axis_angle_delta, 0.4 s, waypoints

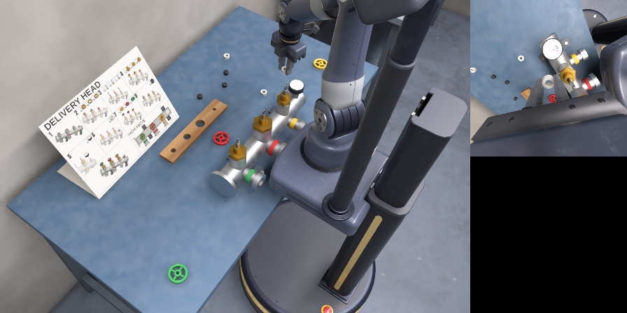R 320 -154 1040, 0 -1 -100, -97 25 0, 23. Base. Camera -166 812 2026, 33 -48 -81, -81 -59 2

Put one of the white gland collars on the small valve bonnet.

position: -3.6 4.5 1.9; rotation: 0.07 0.05 1.00 4.2; gripper: 0.0
base: 0.0 0.0 0.0
